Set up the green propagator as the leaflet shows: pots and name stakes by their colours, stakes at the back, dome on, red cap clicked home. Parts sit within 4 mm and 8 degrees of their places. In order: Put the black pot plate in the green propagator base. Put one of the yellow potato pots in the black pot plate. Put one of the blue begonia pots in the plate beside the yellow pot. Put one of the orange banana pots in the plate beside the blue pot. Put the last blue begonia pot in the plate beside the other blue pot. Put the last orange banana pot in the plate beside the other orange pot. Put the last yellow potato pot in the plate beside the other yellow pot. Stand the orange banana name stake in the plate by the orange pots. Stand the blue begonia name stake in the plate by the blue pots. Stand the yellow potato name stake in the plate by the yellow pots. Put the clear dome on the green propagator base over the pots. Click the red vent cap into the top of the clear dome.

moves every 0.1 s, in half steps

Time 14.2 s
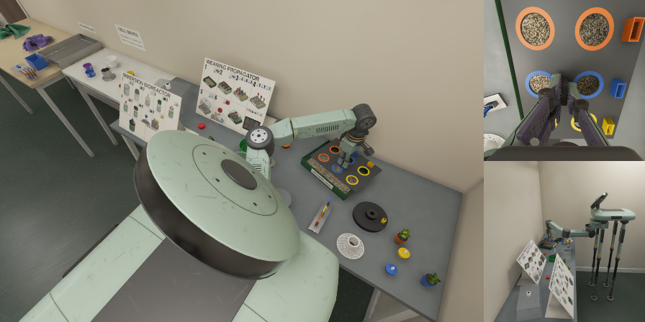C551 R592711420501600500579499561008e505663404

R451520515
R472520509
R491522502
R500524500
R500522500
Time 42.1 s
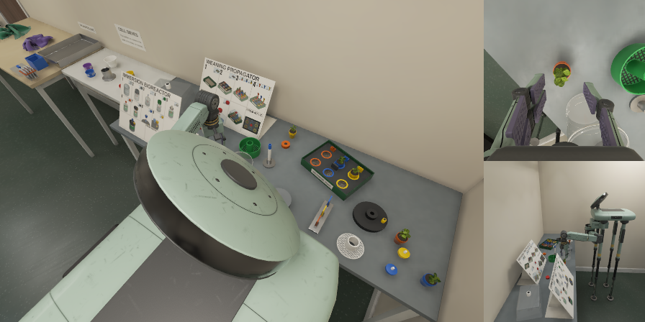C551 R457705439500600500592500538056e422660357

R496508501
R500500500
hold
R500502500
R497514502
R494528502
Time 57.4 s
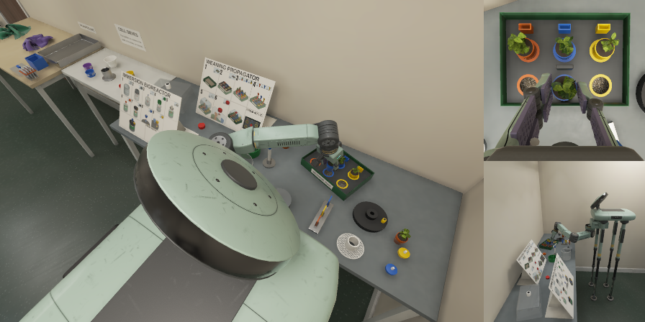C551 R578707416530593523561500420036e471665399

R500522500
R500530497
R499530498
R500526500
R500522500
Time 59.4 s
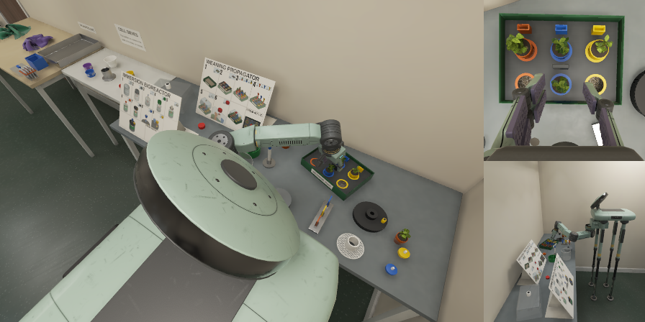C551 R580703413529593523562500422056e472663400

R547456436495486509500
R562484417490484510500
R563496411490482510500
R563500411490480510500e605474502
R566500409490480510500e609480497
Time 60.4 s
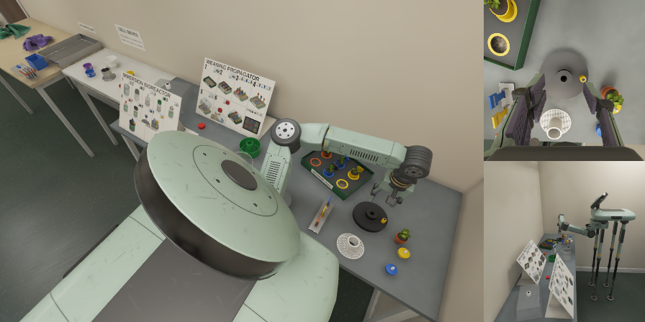C551 R614699365505599510586501448056e526647396

R565500410486482505500
R563504414488482504500
R561510415488482504500
R547522433491488502500
R528532461496494501500
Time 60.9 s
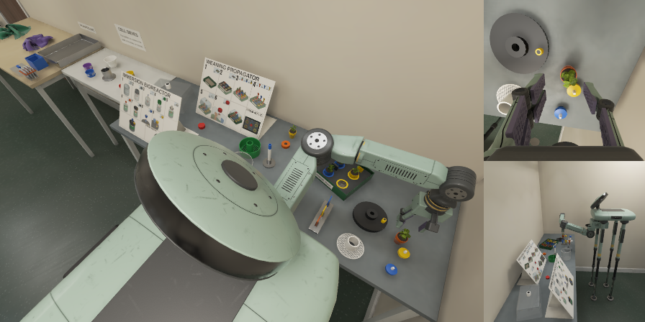C551 R629703344500600501592501461056e548649386

R512532483497498500500
hold
hold
hold
R500514500
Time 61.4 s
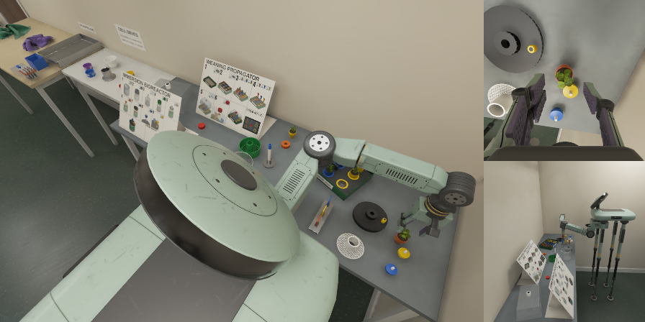C551 R630706343500600500592500462056e550651385

R499528498
R499538498
R498542501
R498546501
R500546500
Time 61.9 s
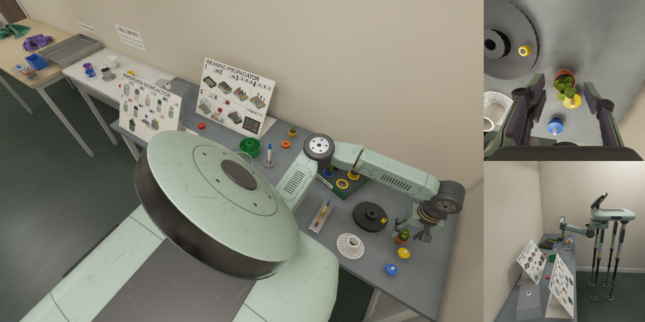C551 R630717343500600500592500462056e551656386

R500538500
R502528499
R500514500
hold
hold
R500500500500500500477
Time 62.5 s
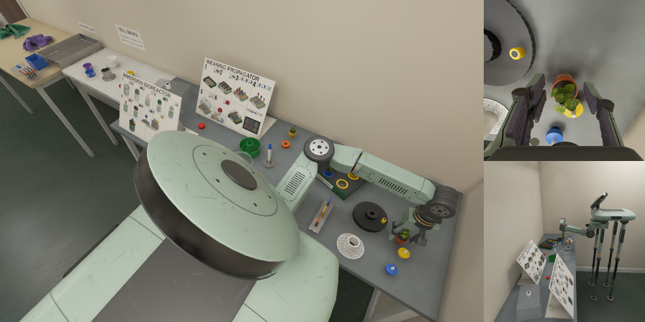C551 R630722343500600500592500462056e551659387

hold
hold
hold
hold
hold
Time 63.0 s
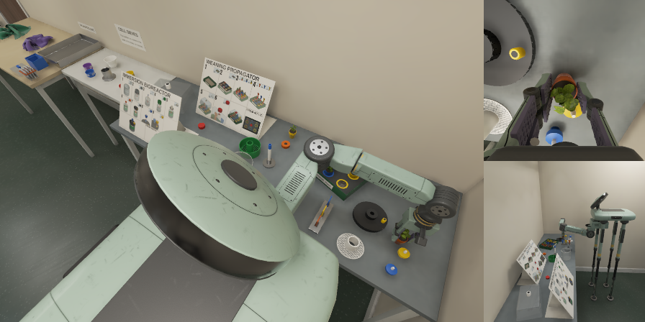C551 R630722343500600500592500462036e551659387

R500496500
R500474500
R500448500
R498424501
R496406505
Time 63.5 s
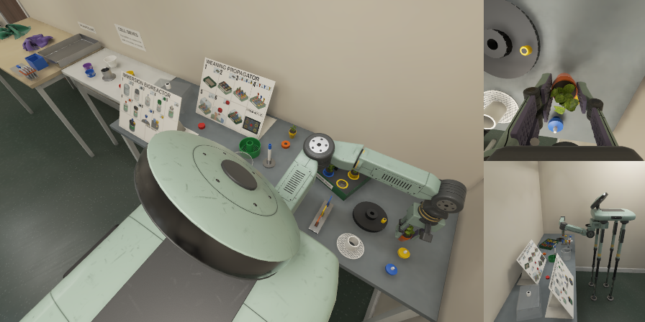C551 R630712343500600500592500462036e550654386

R484408525500502500500
R468420547500504500500
R454446568500506500500
R444470578500508500500
R441486583500508500500
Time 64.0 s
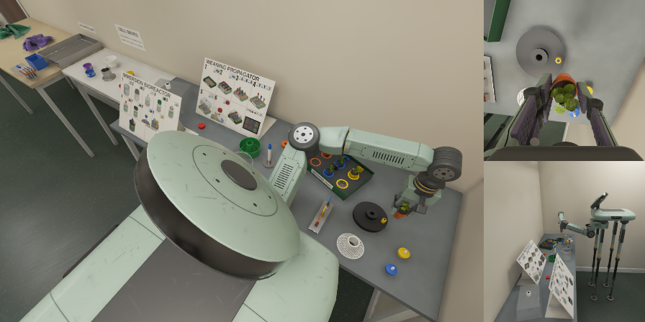C551 R620694357501600500591499458036e537647391

R440496586501506502500
R440500589501506502500
R439500588500508500500
R439500588500508500500
R439500588501508502500
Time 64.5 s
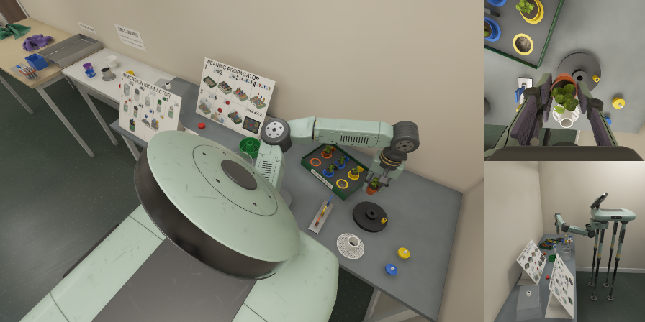C551 R604693380501600500587499451036e516650399

R440500586501508502500
R442502585501506502500
R439502588501506502500
R439500588500508500500
R440500586500508500500e442492497
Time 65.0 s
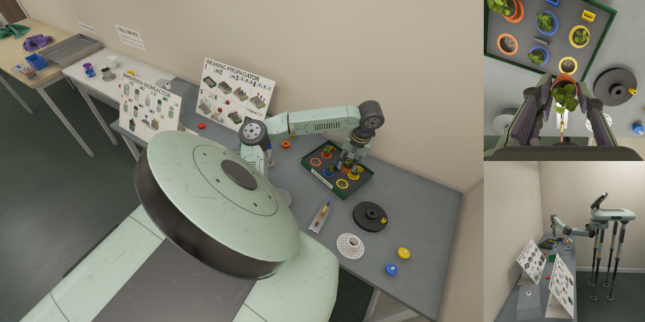C551 R587693404501600500584499445036e498654402

R440502586501506502500e445480491
R439508588501506502500e452492494
R442520582500506500500e459512499
R452542569500506500500
R463558556501506502500
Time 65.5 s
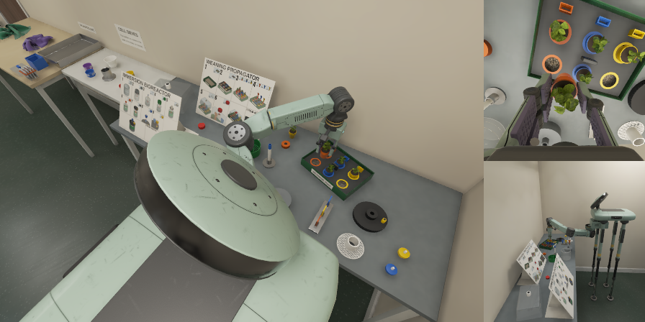C551 R571698426501600500580499440036e486654401

R478558534
R491548515
R497528502
hold
hold
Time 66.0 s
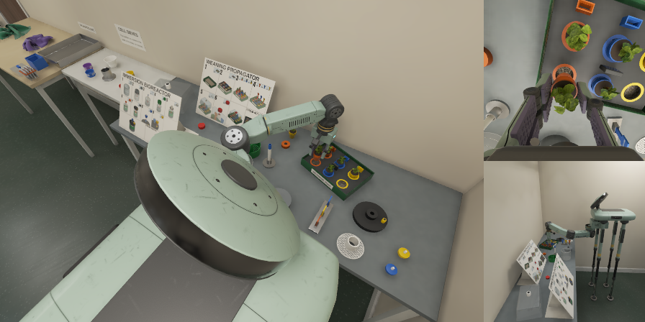C551 R568708431500600500579500439036e483660402

hold
R503512500
R503526500
R500530500
R500528500
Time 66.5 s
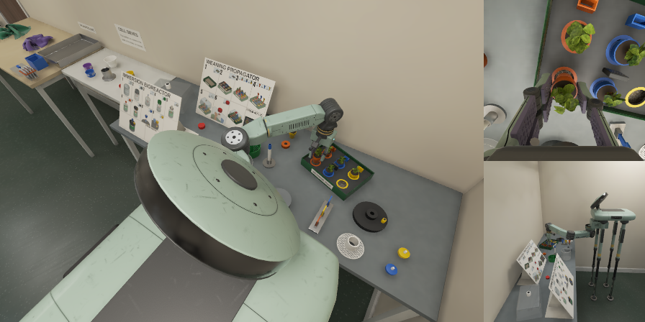C551 R568713431500600500579500439036e483662402

R500524500
R500522500
R500522500
R500518500
R500510500
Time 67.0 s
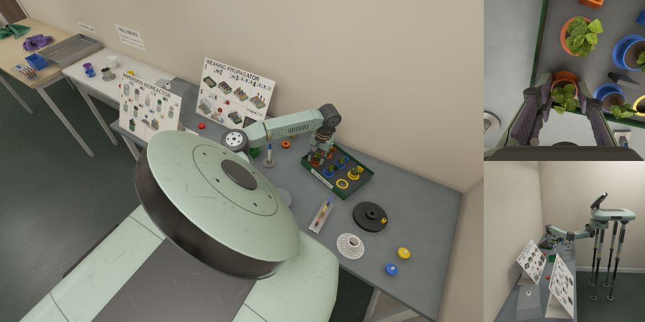C551 R568719431500600500579500439036e483665403

R500504500500500500513
hold
R500500500
hold
R500494500
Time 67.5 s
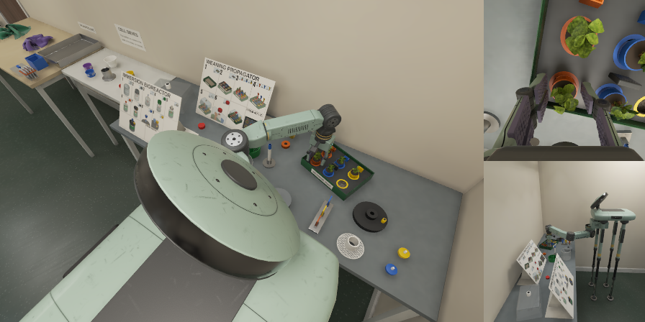C551 R568719431500600500579500439049e483665403

R500474500
R500450503500500500507
R496428511502496499500
R489418526503490498500
R476436554506480495500
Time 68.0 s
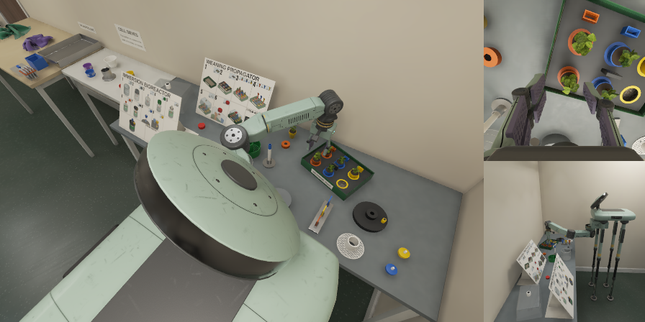C551 R567703435501600502582500443056e483658401

R465464582508472494500
R459488597511468494500
R458498600514468495500
R457500598514468495500
R457502598512470496500
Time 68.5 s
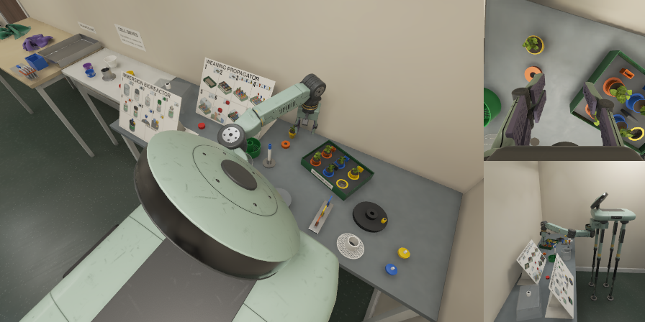C551 R555700461505599513595499470056e481656401

R459508597513470497500
R465514585513472497500
R475522559509482498500
R485528537506492501500
R493522518
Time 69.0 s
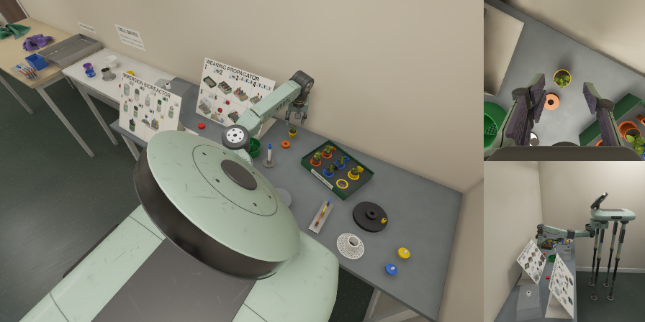C551 R548705478503598520599500486056e484659402

hold
hold
hold
R498514501500498500500
R497528502
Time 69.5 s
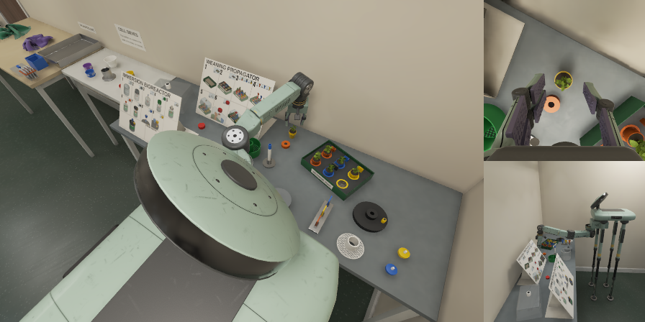C551 R548707478503598521599500487056e484660402

R498540501
R500544500
R499546498
R500546500
R500542500
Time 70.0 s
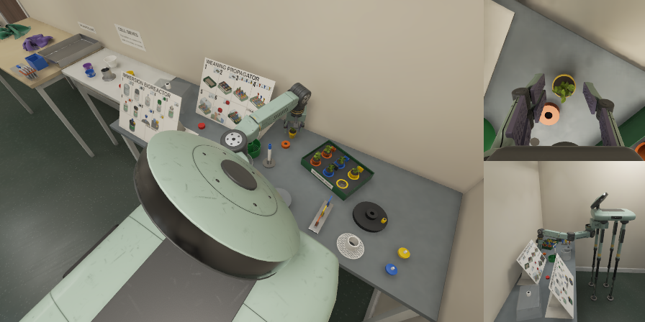C551 R548719478503598521599500487056e482665402

R500530500
R500514500
R500504500
hold
R500500500500500500478
hold
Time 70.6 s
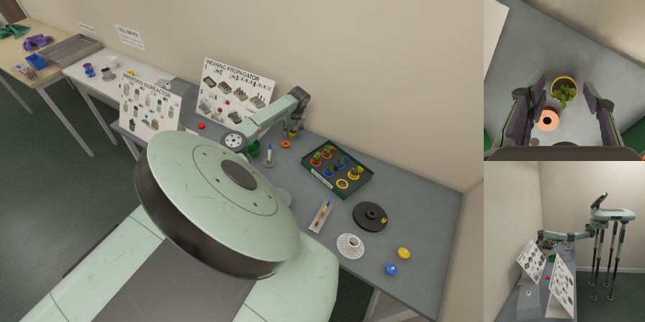C551 R548722478503598521599500487054e481667403

hold
hold
hold
hold
R500486500
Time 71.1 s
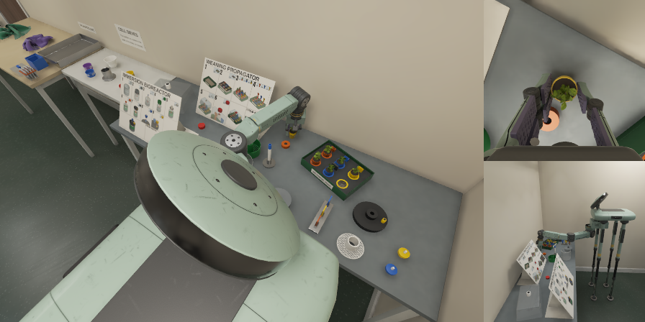C551 R548722478503598521599500487036e481667403

R500460500500500500497
R502430499
R502408496
R511404481500506500500
R523412457500514500500
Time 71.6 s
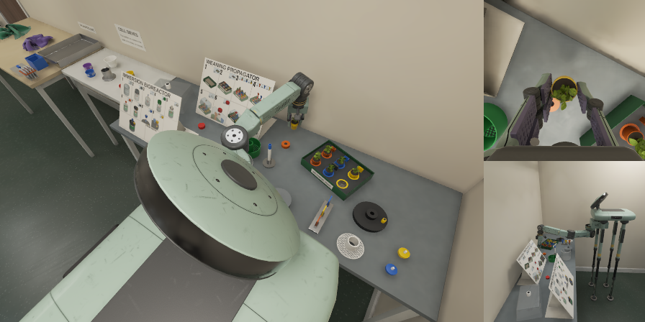C551 R549703477503598521599500485036e483658401

R536432435500522500500
R545460417500526500500
R552482407500526500500
R552494407497526500500
R554500403497528500500
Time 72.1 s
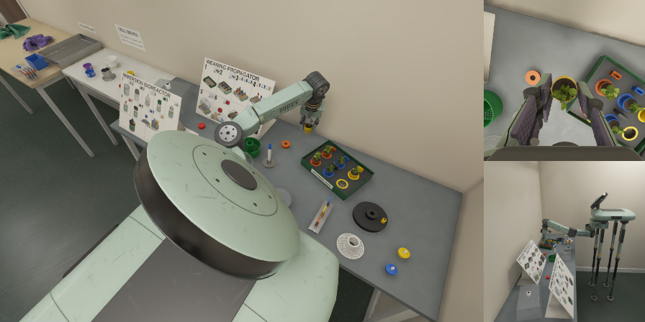C551 R561692455508598520593500463036e479652399

R553502404500526500500
R554502400500528500500
R556500402497528500500
R554500406497526500500
R554502403497526500500
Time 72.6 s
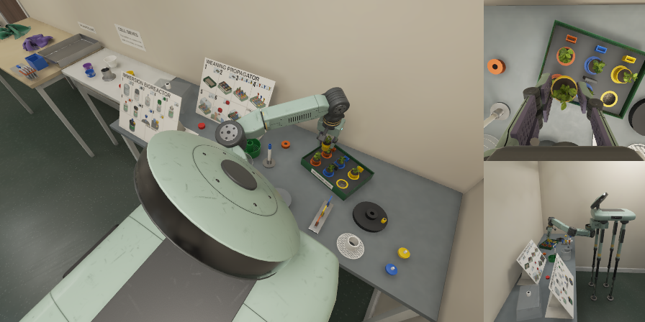C551 R575693429512598517581500441036e481650399

R554506403499528498500
R553512404499528498500
R549530412498526501500e534518512
R541552428498522501500
R528562448498516501500
